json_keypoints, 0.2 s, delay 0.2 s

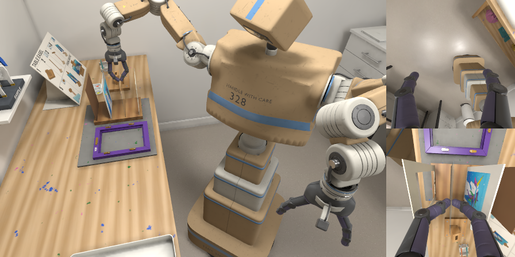R 113 -664 211, 2 -2 -100, 68 -73 3, 0, tips 0 -7 147, 0 9 148. L 454 279 283, 0 0 -100, 0 -100 0, 126, tips 0 75 146, 0 -74 147. Base. Camera 847 189 857, -63 -38 -67, -51 86 0
{"right": {"points": [110.2, -660.8, 330.5, 106.3, -656.2, 210.2, 119.9, -670.8, 210.9], "thumb": [0.0, -7.0, 147.0], "index": [0.0, 9.1, 147.5]}, "left": {"points": [453.8, 278.5, 403.2, 453.6, 205.7, 283.0, 453.6, 351.8, 283.3], "thumb": [0.0, 74.6, 146.0], "index": [0.0, -74.0, 146.6]}, "base": [0.0, 0.0, 0.000]}

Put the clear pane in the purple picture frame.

{"right": {"points": [122.9, -647.8, 360.3, 118.1, -643.5, 240.1, 132.9, -657.1, 240.7], "thumb": [0.0, 17.4, 130.5], "index": [0.0, -26.6, 122.9]}, "left": {"points": [453.8, 278.6, 403.1, 453.7, 205.8, 282.9, 453.8, 351.9, 283.2]}}
